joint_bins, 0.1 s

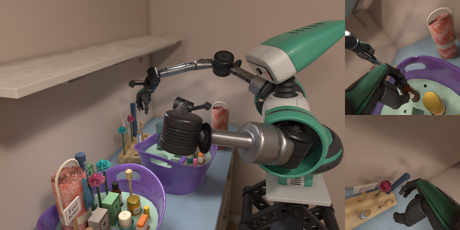R joints 124 26 -125 67 84 -72 81, 677 -235 224, 0 0 -100, 76 -65 0, 48, tips 15 15 125, 24 78 126, 6 78 126, -10 40 66, -22 39 60. L joints 113 31 -103 114 79 -38 33, 433 -93 190, 4 -16 -99, -50 85 -16, 25, tips 15 -25 124, 24 -65 126, 7 -65 125, -10 -43 56, -22 -41 51. Torso joints 250. Base. Camera 135 889 684, 30 -88 -37, -95 -32 -2

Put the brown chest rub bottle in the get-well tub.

128 128 128 128 128 128 128 127 128 128 128 128 128 128 128 128 128 128 128 128 128 128 128 126 128 127 128 125 129 129 26 128 128 128 128 128 128 128 128 128 128 128 128 128 128 128 128 128 128 128
